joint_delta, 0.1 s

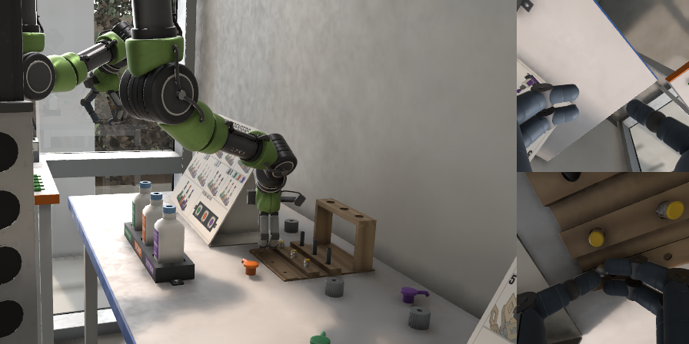R joints -4 -1 73 39 -51 110, 470 -143 18, 0 -1 -100, -59 -80 0, 2, tips 0 -11 129, 12 10 131, -12 7 130. L joints 18 -7 118 -42 -107 -102, 367 385 243, 0 0 -100, -34 94 0, 45, tips 0 32 130, 12 -31 131, -12 -31 131. Torso joints 817. Base. Camera -479 -1051 464, 69 69 -20, 71 -70 5

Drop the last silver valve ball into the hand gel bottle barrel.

R500499504499499502498t500502499i500497498m500501500 L500500500500500500499t500500500i500500499m500500499 B500500500
